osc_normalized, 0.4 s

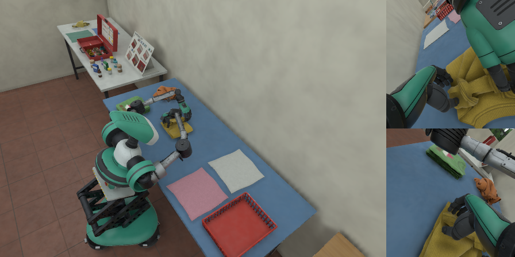R 519 215 45, 0 -1 -100, -2 100 -1, 42, tips 15 18 125, 21 76 126, 4 75 126, -14 76 123, -29 78 110. L 670 205 48, -1 0 -100, -10 100 0, 43, tips 15 -19 124, 21 -77 125, 4 -75 125, -12 -77 122, -28 -78 110. Base. Camera -182 -1004 1395, 44 56 -70, 82 -56 7

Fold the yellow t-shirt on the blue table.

[0.010, 0.002, 0.025, -0.001, 0.001, -0.036, -0.08, -0.001, 0.015, -0.002, -0.003, -0.007, -0.002, -0.002, 0.015, -0.001, 0.003, 0.030, -0.005, 0.001, 0.008, -0.004, -0.026, 0.002, 0.021, 0.000, 0.000, 0.000, -0.08, 0.004, -0.009, 0.002, -0.001, 0.007, 0.001, 0.000, -0.013, 0.000, -0.002, -0.013, -0.004, 0.004, -0.027, -0.004, 0.000, 0.000, 0.000]
